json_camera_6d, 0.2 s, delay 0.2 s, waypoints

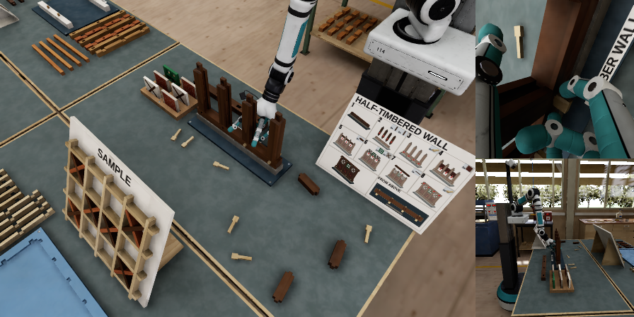R 59 -89 1215, -36 83 42, 90 20 38, 76, tips 0 -94 146, 22 -7 146, -13 -17 93, -14 18 146, -109 -35 132. Base. Camera 1007, -1 -59 -81
{"arm": {"position": [0.059, -0.089, 1.215], "rotation": [-0.227, -0.519, 0.824, 0.903, 0.205, 0.378], "gripper": 0.076, "thumb": [0.000, -0.094, 0.146], "index": [0.022, -0.007, 0.146], "middle": [-0.013, -0.017, 0.093], "ring": [-0.014, 0.018, 0.146], "little": [-0.109, -0.035, 0.132]}, "base": [0.000, 0.000, 0.000]}

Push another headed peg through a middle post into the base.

{"arm": {"position": [0.064, -0.096, 1.216], "rotation": [-0.227, -0.519, 0.824, 0.903, 0.204, 0.378], "gripper": 0.077, "thumb": [0.000, -0.094, 0.146], "index": [0.022, -0.007, 0.145], "middle": [-0.013, -0.017, 0.093], "ring": [-0.014, 0.018, 0.146], "little": [-0.104, -0.034, 0.135]}, "base": [0.000, 0.001, 0.000]}
